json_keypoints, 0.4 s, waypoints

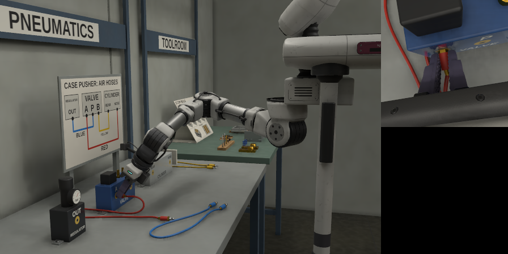R 758 197 59, 57 2 -82, 1 -100 -2, 13. Base. Camera 131 1395 468, 30 -94 -14, -95 -30 -1
{"arm": {"points": [689.4, 194.7, 157.6, 757.6, 213.6, 59.3, 757.9, 181.1, 58.7]}, "base": [0.0, 0.0, 0.000]}

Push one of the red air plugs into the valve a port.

{"arm": {"points": [685.6, 194.4, 155.0, 755.5, 207.2, 57.8, 755.8, 187.2, 57.4]}, "base": [0.4, 0.0, 0.000]}
